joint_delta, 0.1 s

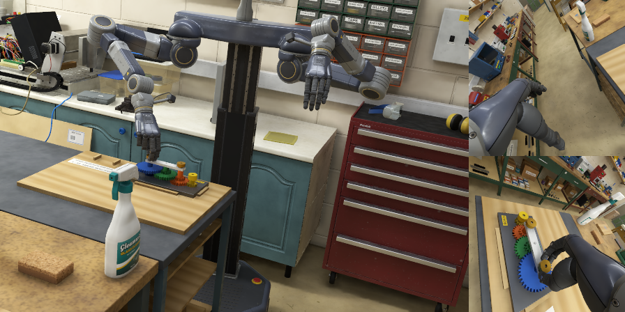R joints 68 98 -116 116 69 -28 26, 430 -206 99, 0 0 -100, 83 55 -1, 20, tips 14 30 124, 24 65 125, 6 66 125, -10 42 56, -22 42 51. L joints 66 94 -50 108 81 -99 38, 448 277 360, 0 0 -100, -100 0 0, 96, tips 15 12 123, 21 -106 124, 4 -106 125, -13 -107 122, -28 -104 102. Torso joints 649. Base. Camera 2034 262 724, -93 -11 -34, -16 98 11

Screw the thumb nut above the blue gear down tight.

R504418546545299329767485t502513496i499494498m500493498r500500500l501500500 L500500501500500500500500 B500500500
